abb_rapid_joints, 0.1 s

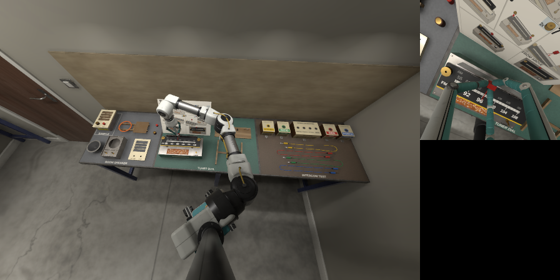R joints 79 30 -73 68 -105 99 -17, 630 -145 139, -2 -4 -100, -61 -79 4, 11, tips 0 -11 198, 10 6 199, -11 7 199. Torso joints 435. Base. Head -35 62. Camera 36 -44 1079, 38 -26 -89, -57 -82 0
MoveAbsJ [78.9,29.8,-73.1,68.1,-104.9,98.7,-16.7], vmax, fine, tool0;
g_MoveTo 11.1;
Set_thumb [0.0,-10.5,198.5];
Set_index [10.3,6.3,199.0];
Set_middle [-11.2,7.0,198.9];
Set_torso [435.3];
Set_base [0.0,0.0,0.0];
Set_head [-34.7,62.1];

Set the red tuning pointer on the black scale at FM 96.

MoveAbsJ [78.7,29.8,-73.2,68.1,-105.1,98.4,-16.6], vmax, fine, tool0;
g_MoveTo 0.0;
Set_thumb [0.0,-8.3,197.7];
Set_index [0.4,3.1,195.2];
Set_middle [-1.4,4.0,195.9];
Set_base [0.0,-0.1,0.0];
Set_head [-34.6,62.2];
